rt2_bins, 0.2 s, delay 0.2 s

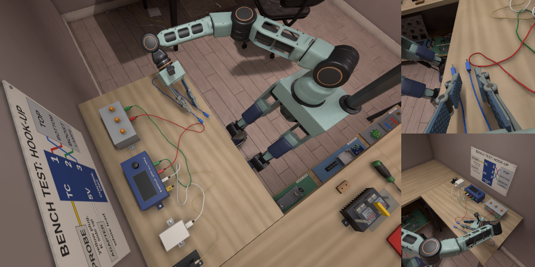R 456 -239 61, -16 77 -62, 98 19 -2, 30. Camera 682 101 744, -26 -28 -93, -84 54 7

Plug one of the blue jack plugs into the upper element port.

0 125 143 117 129 126 124 207
